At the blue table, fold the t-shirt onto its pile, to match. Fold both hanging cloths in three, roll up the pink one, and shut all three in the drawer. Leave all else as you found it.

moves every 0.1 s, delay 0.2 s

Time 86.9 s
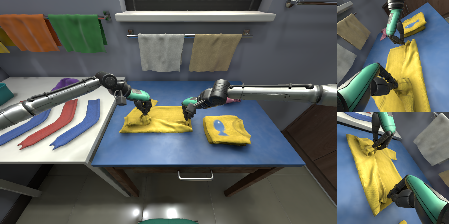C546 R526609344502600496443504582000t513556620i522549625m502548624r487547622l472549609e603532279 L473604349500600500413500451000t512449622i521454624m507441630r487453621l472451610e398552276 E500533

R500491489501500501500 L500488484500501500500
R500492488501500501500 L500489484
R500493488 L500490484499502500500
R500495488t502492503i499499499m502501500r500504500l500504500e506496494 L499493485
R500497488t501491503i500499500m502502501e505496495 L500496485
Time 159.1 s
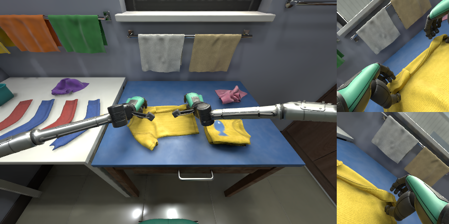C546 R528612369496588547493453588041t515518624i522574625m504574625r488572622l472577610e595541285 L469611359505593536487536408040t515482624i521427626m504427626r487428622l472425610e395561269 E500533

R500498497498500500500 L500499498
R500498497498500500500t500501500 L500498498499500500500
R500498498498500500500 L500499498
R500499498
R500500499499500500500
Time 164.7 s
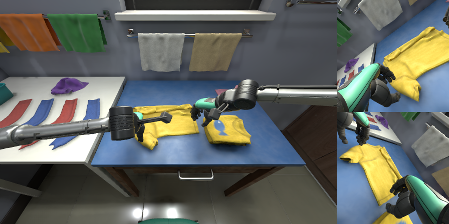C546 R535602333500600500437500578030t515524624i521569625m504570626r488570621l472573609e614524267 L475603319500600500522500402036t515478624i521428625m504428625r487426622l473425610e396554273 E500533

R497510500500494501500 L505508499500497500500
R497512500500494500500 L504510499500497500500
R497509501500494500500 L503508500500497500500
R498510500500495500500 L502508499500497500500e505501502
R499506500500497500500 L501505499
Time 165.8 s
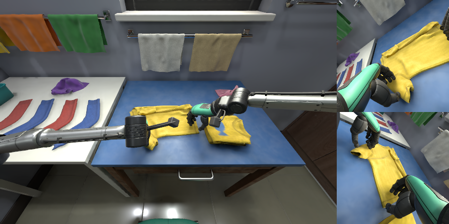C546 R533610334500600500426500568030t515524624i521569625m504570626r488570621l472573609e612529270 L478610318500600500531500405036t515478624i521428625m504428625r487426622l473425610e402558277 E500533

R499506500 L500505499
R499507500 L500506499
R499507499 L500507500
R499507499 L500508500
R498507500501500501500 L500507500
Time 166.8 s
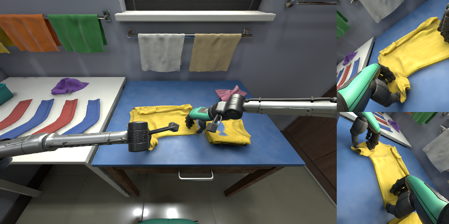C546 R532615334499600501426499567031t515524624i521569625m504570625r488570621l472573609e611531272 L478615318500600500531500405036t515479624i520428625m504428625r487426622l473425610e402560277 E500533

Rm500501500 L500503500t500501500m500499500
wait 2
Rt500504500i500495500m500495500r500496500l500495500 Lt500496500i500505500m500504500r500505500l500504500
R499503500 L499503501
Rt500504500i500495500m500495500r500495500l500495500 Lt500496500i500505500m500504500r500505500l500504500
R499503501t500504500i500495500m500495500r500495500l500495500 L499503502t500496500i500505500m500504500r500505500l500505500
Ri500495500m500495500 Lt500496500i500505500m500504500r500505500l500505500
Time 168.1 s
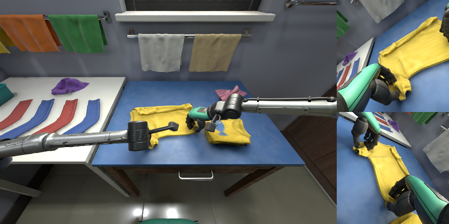C546 R531615335499600501426499567015t514529624i521559626m504559625r488560621l472562609e610531273 L478615319500600500530500405021t515473624i521437626m504436625r487438622l472436610e402560277 E500533

Rt500505500i500494499m500495500r500495500l500496500 L499504501t501495500i500506500m500505500r500505500l500506500
Rt500505500i500493499m500495500r500495500l500495500 L499504501t500494500i500506500m500505500r500505500l500506500
R500504500t500506500m500495500r500495500l501495500 L499504501t500494500i500507500m500505500r500506500l500506500
R500504501t500503499i500497499r500495500l501495500 L499504501t500494500i500507499m500505500r500506500l501506499
R500504501t502518494i499491496m500495497l500495500 L499504501t500493499i500507498m500505500r500506500
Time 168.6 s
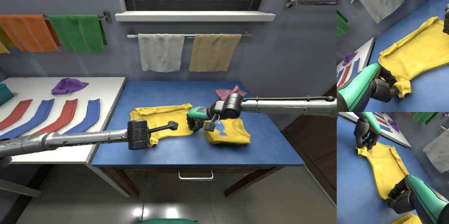C546 R530615335499600501426499567003t515534625i521551626m504552626r487553622l472556609e610531273 L478615320500600500531500405008t515467625i521444626m504443625r487445622l472445610e402560277 E500533

Rt504532486i498484493m501491495 Lt500497499m500506500
Rt506542479i498479490m501489494l500498500 Lt500495499i499503499m500504500
L498505501t502480493i498510496m500504497
R500504500 Lt504466486i498517492m500506495
Lt506457478i497522489m501509494
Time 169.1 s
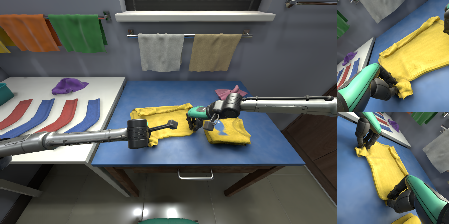C546 R530615335499600501426499567000t515534625i521548625m505550626r487548622l472549609e610531274 L478615320500600500531500405001t514466626i522450626m504450626r487453622l473451609e402560277 E500533

L499504500
hold
hold
hold
hold
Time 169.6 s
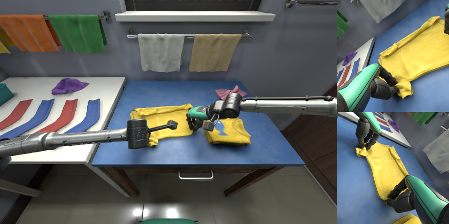C546 R530615335499600501426499567000t515535625i520548625m506550626r487547622l472549609e609531274 L478615320500600500531500405000t515463625i522449626m506449625r487453622l473451609e402560277 E500533

Li496524488
R501502500 L499501501
R501498500499501500500 L499495502500502500500
R501495501499502500500 L498489503500504500500
R500492502500503500500 L499485504500505500500
R500491502 L498486504500505500500
R500491501500502500500m499488493 L498488505500506500500
R500493502499503499500 L498489506500506500500e495489499
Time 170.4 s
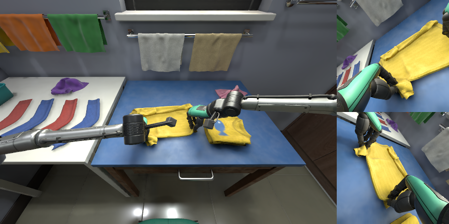C546 R530613335499600500428500569000t514535625i520548625m506551626r487547622l472549609e610531273 L477611321500600500526500404000t515463625i522449626m506449625r487453622l473451609e401558276 E500533

R499495503499503499500 L499491507500506500500
R499496504499503499500 L498492509499507500500
R499496504499503499500 L497493511498508500500
R499495505499503499500 L497494512498508500500
R499496505498503499500 L498495513498508500500
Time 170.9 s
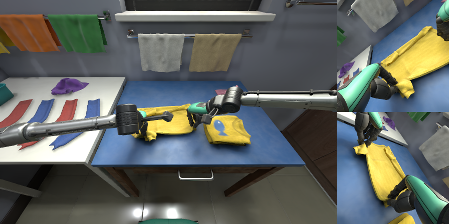C546 R530610337501600499431501573000t514535625i520548625m506551626r487547622l472549609e609529273 L476606325500600499514499401000t515463625i522449626m506449625r487453622l473451609e398554275 E500533

R499497506498503498500 L498495514498507500500
R499498506498503498500 L498496513497507499500
R499499506499503498500 L498498512497507499500
R499500505499503499500 L498500511498506500500
R499500505499503499500 L499501511499506500500
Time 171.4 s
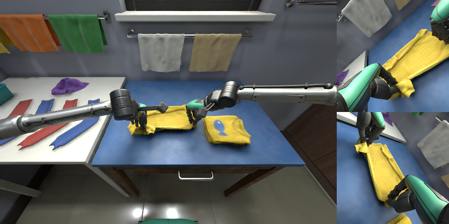C546 R530609339503600496435505576000t514536625i520548625m506551626r487547622l472549609e607528275 L475604331500600495503495400000t515463625i522449626m506449625r487453622l473451609e397552275 E500533

R499501505498503499500 L499501510498506500500
R499501506498503498500i498479489 L499502510498506500500
R499502506498502498500e492496506 L499504509498505500500
R500502506498502498500 L499505509498505500500
R500503506498502499500 L499506509497504500500
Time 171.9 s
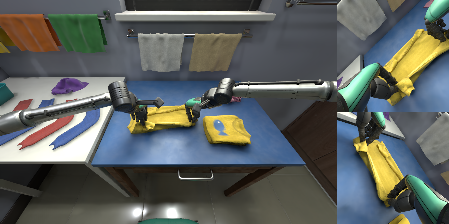C546 R529609342505600493439508579000t513537625i521549625m506551626r487547622l472549609e604528278 L474604336499600492492491401000t515463625i522449626m506449625r487453622l473451609e397551275 E500533

R500504506498503499500 L499507509497504500500
R499504506498502498500 L500508508498504500500
R499503506499502498500 L500507506498503500500
R499502503499501499500 L499504503499502500500
hold
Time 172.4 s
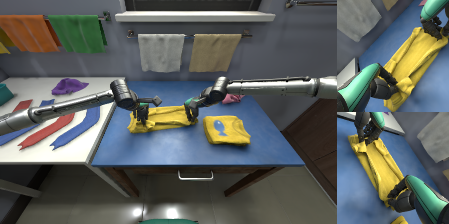C546 R529611346508599489443514581000t514537624i521549625m506551626r487547622l472549609e600528281 L474608341498599487483487402000t516463625i522449626m506449625r487453622l473451609e399552276 E500533

hold
hold
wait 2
R500501501501500501500 L500502501
R501501502502500501500 L501504502501500500500
R501503504502500501500 L501505503503500500500
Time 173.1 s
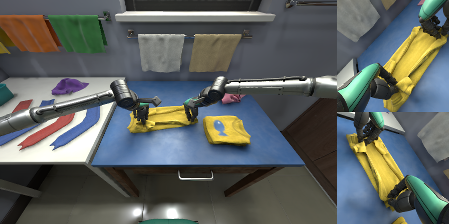C546 R529611346508599488444514581000t514537624i521549625m506551626r487547622l472549609e599528282 L474609342498599486482486403000t516463625i522449626m506449625r487453622l473451609e399552277 E500533

R501503504502500501500 L500505504503500500500
R501503504502500502500 L499505504503500500500
R501502503502500502500 L500505504502500499500
R501501502
R500500501501500500500 L500501500501500500500
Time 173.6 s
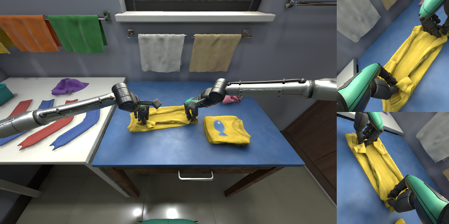C546 R529613348506599491443511582000t514537624i521549625m506551626r487547622l472549609e600529282 L474611344498599490482490402000t516463625i522449626m506449625r487453622l473451609e400553277 E500533

hold
hold
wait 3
R500500501t506534483i498482491m499490494r500502500l500502501 L500499501t504464481i497521490m499508495r500498500l499498501
R499500502t503516493i499497498m498501498r500508500l498509501 L500499502t502482492i499506496m499497498r500489501l498492501
R499500502501500501500t502494499i500513501m498510499r499518501l499520501 L501499503t500506499i499488500m498488500r498478502l499481501
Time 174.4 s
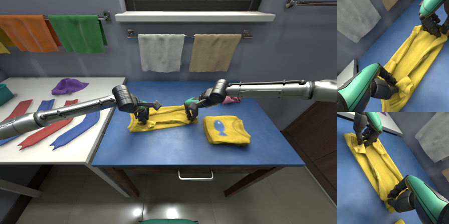C546 R529613349505600493443509582000t514537624i521549625m506551626r487547622l472549609e600530281 L474612344498600492482491402000t516463625i522448626m506449625r487453622l473451609e399554276 E500533

R499499503t502485500i500519500m498516499r500522501l500520500 L501499504501500500500t499515500i499484500m498484500r500480500l500482500
R499499503t502482501i500519499m499515499r500514500l502513499 L501499504t499519501i499482500m499484501
R498499504t500489501i500511499m500510500r501506499l502506499 L500499504501500499500t500512500i500490499m500491500l501493499
R498500503501500500500t500497501i500503500m500503501l501502499 L500499504501500499500t500503500i500497499
R498499504 L500499504i500501500e500497502
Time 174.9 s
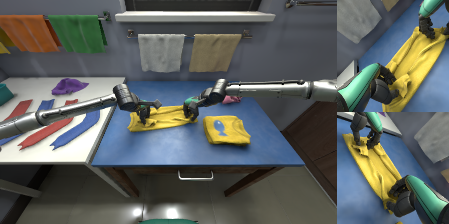C546 R529613350504600493443508582020t515530624i521564626m504564625r487567623l471569610e599530282 L474612346498600492482492402020t515470624i521435626m504436625r486432623l472433610e400554277 E500533

R499499503501500501500t500501500i500499500 L501499503501500500500
R499499503i500499500 L500499503
R499499503501500501500 L500499503501500500500
L500499502501500500500
R499499501 L500499501
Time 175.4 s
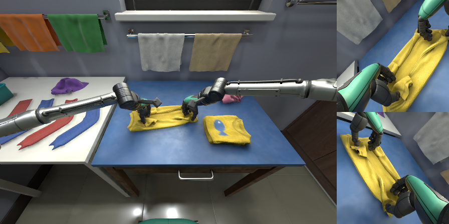C546 R528612352503600495443506582032t515523625i521570625m504570626r488570622l473572609e599530282 L474611347499600494482494402032t515477624i521430626m504430625r487430622l472428609e400553277 E500533

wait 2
R500500500
hold
R500497501501500500500 L500497500501500500500
R501491502502500501500e502495498 L500491501502500500500
R501486503503500502500e503493497 L499487502503501499500
R501485502502499502500 L498485503503502499500
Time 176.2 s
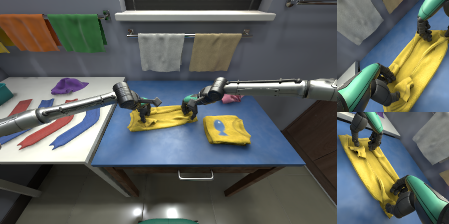C546 R528612353503600496443505582031t515524624i521570625m504570626r488570622l473572609e598531282 L474610348499600495482495402032t515477624i521430626m504430625r487430622l472428609e400553277 E500533

R501486501502499501500 L498486502503502500500
R502487501501499501500 L499486501502502500500
R502488500501499501500 L498487501501502500500
R503488500 L496488501500503500500
R505487498500498500500 L494489500500503500500
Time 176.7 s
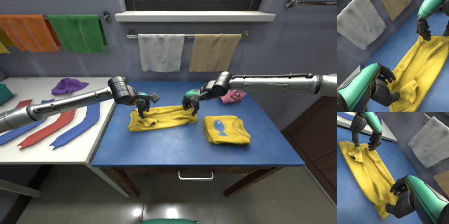C546 R528605354500600499442501581031t515524624i521570625m504570626r488570622l473572609e601528281 L474604350499600500480500402032t515477624i521430626m504430625r487430622l472428609e399551277 E500533

R507487497 L492489499500504500500
R510488496500498500500 L490489499500504500500
R512489495500498500500 L488489500500505500500
R515489493500497500500 L487489499500506500500
R517488492500497500500 L484489499500506499500
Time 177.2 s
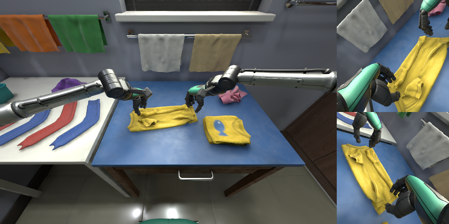C546 R532599353500600500439500580031t515524624i521570625m504570626r488570622l473572609e604527278 L470598350499600500473500404032t515477624i521430626m504429625r487430622l472428609e396549275 E500533

R519489491500496500500 L483490498500506499500
R520489490500496500500e514496484 L481490498499507500500
R522490489499496500500e515497482 L480491498499508500500
R524489488499496500500 L478491498500508500500
R526491486499496500500 L477492497500508500500
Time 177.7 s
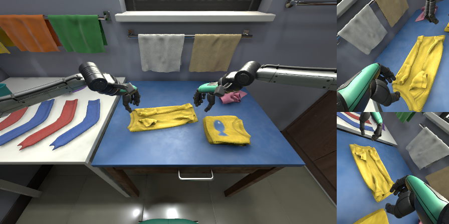C546 R540594349500600500435500576031t515524624i521570625m504570626r488570622l473572609e611526271 L462593349500600500463500407032t515477624i521430626m504429625r487430622l472428609e390546269 E500533

R527491485500496500500 L476492497500509500500
R522493488500497500500 L480493498500507500500
R511496494500498500500
L497499499
hold
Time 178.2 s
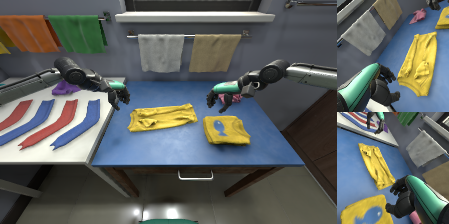C546 R553590342500600500430500571031t515524624i521570625m504570626r488570622l473572609e619528260 L451589348500600501450500413032t515477624i521430626m504429625r487430622l472428609e385544262 E500533

hold
hold
B500492500
B501479500
B501464500
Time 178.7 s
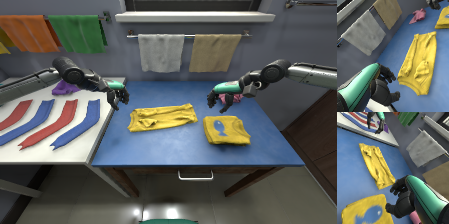C546 R553590342500600500430500571031t515524624i521570625m504570626r488570622l473572609e620528259 L450589348500600500450500413032t515477624i521430626m504429625r487430622l472428609e385544262 E500533

B501454500
B500446500
B500444500
B500447500
B501455500
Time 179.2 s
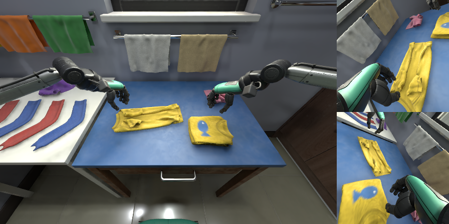C546 R553590342500600500430500571031t515524624i521570625m504570626r488570622l473572609e619528259 L450589348500600500450500413032t515477624i521430626m504429625r487430622l472428609e384544262 E500533

B501466500
B500481500
hold
hold
hold
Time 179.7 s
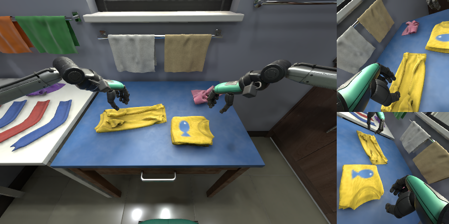C546 R552590342499600500430500571031t515524624i521570625m504570626r488570622l473572609e618528259 L450589348499600500450500413032t515477624i521430626m504429625r487430622l472428609e383544262 E500533

hold
hold
hold
hold
R497499500r500501500 L499500499500501500500r500499499l500499500
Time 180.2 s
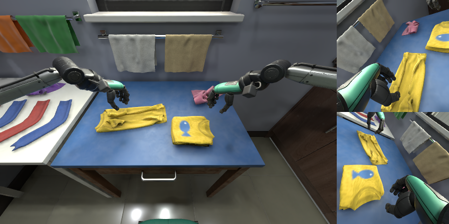C546 R552590342500600500430500571031t515524624i521570625m504570626r488570622l473572609e619528259 L450589348499600500450500413032t515477624i521430626m504429625r487430622l472428609e384544262 E500533

R485500505500504500500t500494500i500506500m500506500r500506500l500506500 L498501498500505500500t500506500i500494500m500494501r500494499l500493500
R472500510500507500500t500490500i500510500m500511500r500511500l500510500 L496503496500510500500t500511500i500488500m500489501r500488500l500488500
R464501512500509500500i500509500l500509500 L494505495500512499500t500516500i500484500m500484500r501486500l500484500
R464501511500509500500r500505500 L493505495500512499500t500517500i500483500m500483500r501484500l501488499
R466501511500509500500e478491524 L494505495500512500500t500518500i500483500m500483500r500482500l501490497
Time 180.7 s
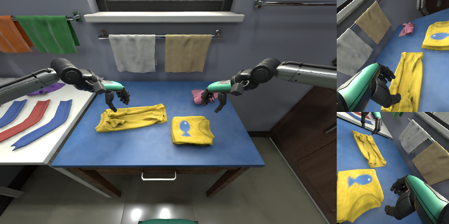C546 R547590344500600500433500574042t515519625i521575625m504575626r488576622l473578609e617527263 L450590347499600500444500417043t515482625i521424626m504424626r487424621l472421609e384544261 E500533

R467501511501509500500e476488523 L495505494500512500500t500518499i500483499m500483500r500482500l501490496
R468501510501509500500e475490522 L496505494499512500500t500514498i500488498m500487499r500489500
R469502510501509500500 L495506495499511499500i500494498r500493500
R471502509500509500500 L495505496500511499500r500496500l499493496
R472503509500508500500 L495506495500510500500l499494497
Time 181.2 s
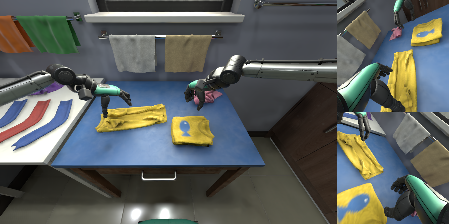C546 R530591350500600500446500584052t515514624i521580625m504581626r488581622l473583609e605522276 L447593345500600500428500431096t515509624i521396625m504397626r488397622l473403606e383545259 E500533

R473503509500508500500 L496506495500510500500
R474503508501508500500 L496506496500510500500l499496498
R476503507501508500500 L496506496500510500500
R478504507500507500500e477499512 L496506495500510500500
R480504507500507500500e477499511 L496507496500509500500
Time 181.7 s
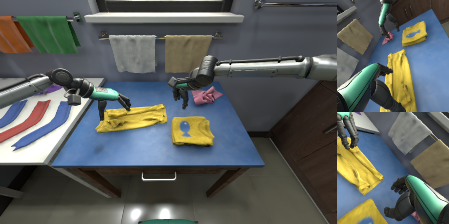C546 R515593355500600500460500592052t515514624i521580625m504581626r488581622l473583609e593522285 L444597343500600501416500446096t515512623i521399626m504394625r488393622l472396602e383547258 E500533

R481504506500507500500e478501510 L496507496499509500500
R481504506501507500500e479503509 L497506496499509500500
R483507505501507500500e479502508 L497507496500509500500
R484509505500506500500 L497507496500508500500
R485510505500506500500 L496507497500508500500
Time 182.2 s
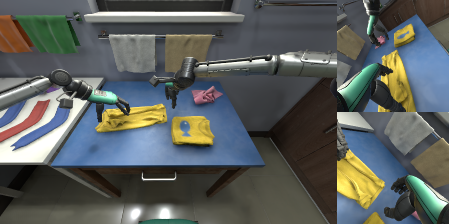C546 R505595359500600500472500596052t515514624i521580625m504581626r488581622l473583609e582522290 L442600340500600500408500461096t515512623i521399626m504394625r488393622l472395602e383548259 E500533

R486512505500506500500 L496508497500507500500
R486514504500506500500 L497508497500507500500
R487515504500506500500 L497508497500507500500
R488516503501506500500 L498509497500507500500
R490516503501505500500 L498509497500507500500
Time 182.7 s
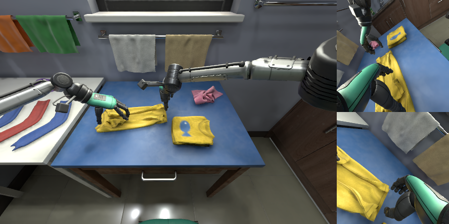C546 R497601361500600499482501598052t515514624i521580625m504581626r488581622l473583609e572525294 L441604339500600500404500474096t515512623i521399626m504394625r488393622l472395602e384549259 E500533

R492516502500505500500 L498508497500506500500
R495510502 L499505498500504500500
R498504500
hold
hold
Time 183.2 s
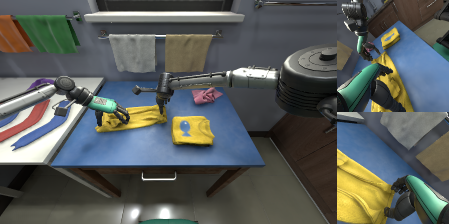C546 R493608363500600499490501600052t515514624i521580625m504581626r488581622l473583609e564531295 L440608338500600500401500483096t515512623i521399626m504394625r488393622l472395602e385551260 E500533

hold
hold
hold
R501499500
hold
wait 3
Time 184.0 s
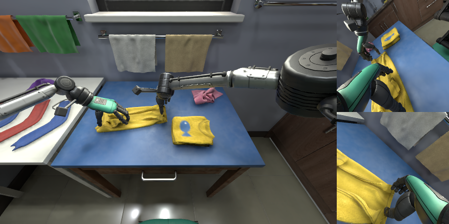C546 R493608363500600500490500599052t515514624i521580625m504581626r488581622l473583609e564531295 L440608338500600500401500483096t515512623i521399626m504394625r488393622l472395602e385551260 E500533

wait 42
R500502499t500495500i500505500m500504500r500504500l500505500 L501502499
R500504499t500493500i500506500m500506500r500506500l500504501 L501504500
R500506499i500505500 L501505500
R500506499l500502500 L500505500
R500507498 L501506500
R500507498 L501507500
R500507499e496501501 L501507500
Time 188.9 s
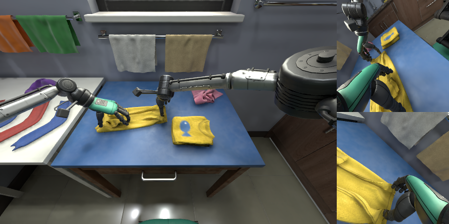C546 R493610362500600500490500599064t515507624i521586625m504586626r488587622l472588610e564532295 L440610338500600500401500483096t515512623i521399626m504394625r488393622l472395602e385552260 E500533

R500507499 L501508500
R499507499 L501507501
R500507498 L501506500
R500506499 L500505500
R500505499 L500505500e500498502
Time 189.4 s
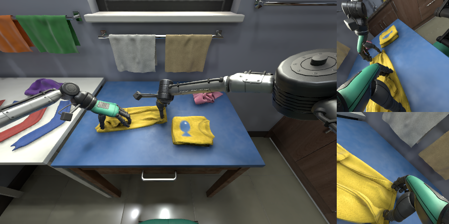C546 R493613362500600500490500599064t515507624i521586625m504586626r488587622l472589609e563533296 L441614338500600500401500483096t515512623i521399626m504394625r488393622l472395602e386553261 E500533

hold
R500504499 Li501494498
Lt501500500m500499501
Li501493498
hold
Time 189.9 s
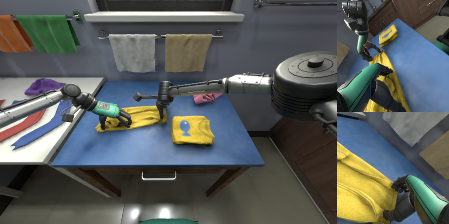C546 R493614362500600500490500599065t515507624i521586625m504587625r488587622l472589609e563534296 L441615338500600500401500483096t515513623i521398625m504394625r488393622l472395602e386553261 E500533

Rm501500500 Lm499499500
Lt500499500i500501500
Ri501500500 Li499502501
hold
Li500502501
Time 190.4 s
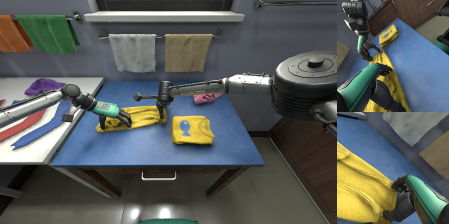C546 R493614362500600500490500599065t515507624i521586625m504587625r488587622l472589609e563534296 L441615338501600501401501483096t515512623i522392623m504393625r488393622l472395602e386553261 E500533

Rt500505500i500496500m500496500r500496500l500497500
Ri500495500m500495500r500495500
Rt500505500i500495500r500495500l500497500 Lt501499500
Rt500505500i500495500m500495500r500495500l500496500
Ri500495500r500495500 Lt501499500
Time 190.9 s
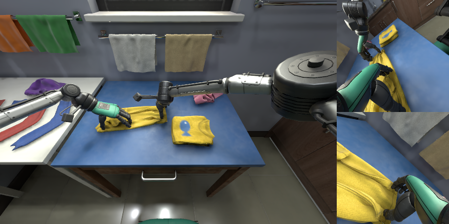C546 R493614362500600500490500599059t515509624i521584625m504584625r488583622l472586610e563534296 L441615338501600501401501483096t515512623i521394624m504393625r488393622l472395602e386553261 E500533

Rt500504500i500495500m500495501r500495500l500497500 Lt501498500
Rt500504500i500495500m500496501r500495500l500497500 Lt501497500
Rt500504500i500495500m500496500r500495500l500497500
R501504499t500504500i500495500m500495500r500495500l500497500 Lt500498501m500500501
Rt500504500i500495500m500495500r500495500l500497500 Lt500498501
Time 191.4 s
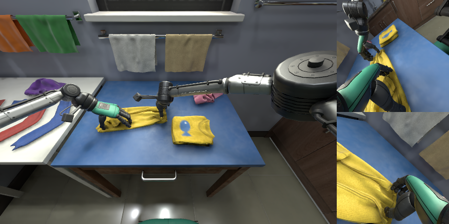C546 R493614362500600501490499599048t515515624i521578625m504578625r488575622l472580610e563534296 L441615338501600501401501483096t516509623i521394624m504393625r488393622l472395602e386553261 E500533

Rt500504500i500495500r500495500l500497500
Rt500504500i500495500m500496500r500495500l500497500 Lt500499500
Rt500504500i500495500m500496501r500495500l500497500 Lt499500500m500500499
Rt500505500i500495500m500496501r500495500l500497500
Rt500505500i500494500m500496501r500495500l500496500
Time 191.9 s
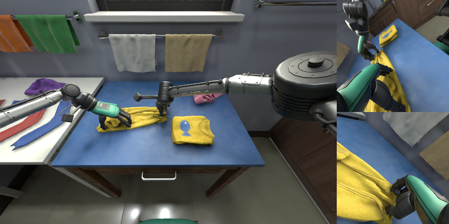C546 R493614362500600501490499599037t515520624i521572626m504572625r488567622l472575610e563534296 L441615338501600501401501483096t516507623i521394624m504394626r488393622l472395602e386553261 E500533

Rt500505500i500494500m500495500r500495500l500496500
Rt500505500i500494500m500495500r500495500l500496500
Rt500505500i500494500m500495500r500495500l500495500
Rt500505500i500494500m500496501r500495500l500495500
Rt500505500i500493500m500496501r500495500l500494500 Lm499501501
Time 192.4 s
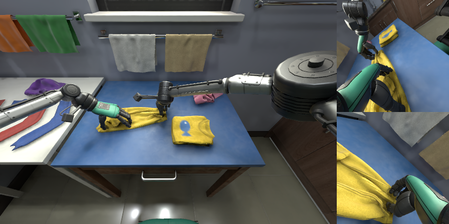C546 R493614362500600501490499599024t515527625i521566626m504566625r488560622l472570610e563534296 L441615338501600501401501483096t516508623i521394624m504393625r488393622l472395602e386553261 E500533

Rt500505500i500493499m500495500r500495500l500494500
Rt500506500i500492499m500495500r500495500l500494500
Rt500506500i500493500m499495500r500495500l501494500 Li499500500
Rt500507499i500494499m499495500r500495500l501493500
Rt500507499i500492499m500495500l500494499 Li499500500
